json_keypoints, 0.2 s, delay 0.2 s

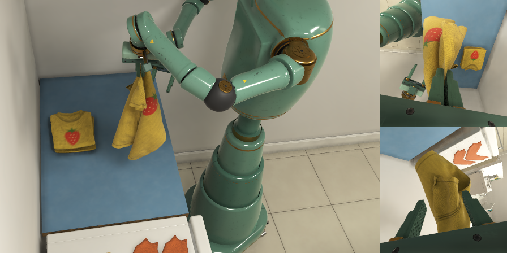R 380 -63 361, 41 79 -47, -89 46 1, 60. L 486 126 610, -3 -20 -98, 99 -17 0, 3. Base. Camera 676 1267 1620, -22 -65 -73, -97 21 10
{"right": {"points": [331.0, -157.3, 417.1, 415.3, -81.5, 360.9, 343.9, -44.4, 361.4]}, "left": {"points": [490.6, 149.8, 727.8, 497.7, 123.7, 610.3, 475.2, 127.6, 610.3]}, "base": [0.0, 0.0, 0.000]}

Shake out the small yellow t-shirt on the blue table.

{"right": {"points": [331.2, -157.3, 417.0, 415.5, -81.5, 360.7, 344.1, -44.4, 361.3]}, "left": {"points": [491.0, 150.0, 727.8, 496.5, 124.1, 610.3, 476.8, 127.5, 610.3]}, "base": [0.2, -0.2, 0.000]}
